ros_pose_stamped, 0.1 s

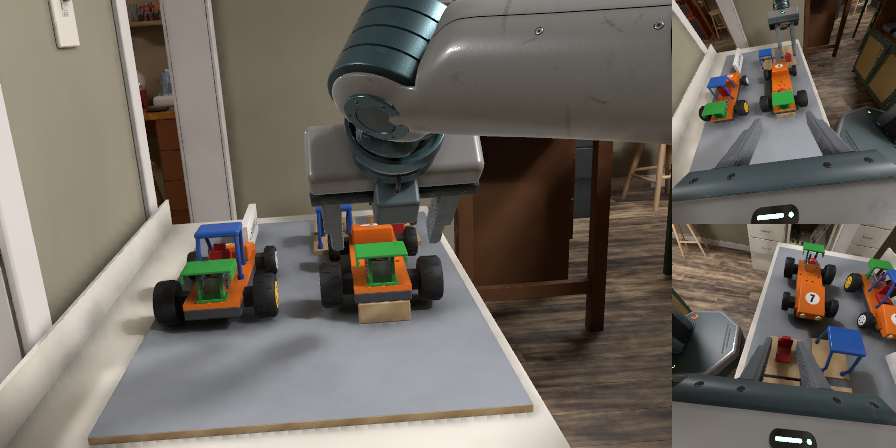R 534 -362 48, 13 73 -67, 98 -18 0, 44. L 655 18 151, -15 -75 -64, -98 19 0, 82. Camera 813 598 343, -18 -94 -29, -98 21 -7
right_pose: {position: {x: 0.5336, y: -0.3616, z: 0.0479}, orientation: {x: -0.701, y: -0.586, z: -0.312, w: 0.262}}
right_gripper: {position: 0.0441}
left_pose: {position: {x: 0.6547, y: 0.0181, z: 0.1513}, orientation: {x: 0.575, y: -0.699, z: 0.268, w: 0.329}}
left_gripper: {position: 0.0819}

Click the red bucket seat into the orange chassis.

right_pose: {position: {x: 0.5340, y: -0.3612, z: 0.0377}, orientation: {x: -0.702, y: -0.586, z: -0.309, w: 0.261}}
left_pose: {position: {x: 0.6545, y: 0.0182, z: 0.1514}, orientation: {x: 0.575, y: -0.699, z: 0.269, w: 0.330}}
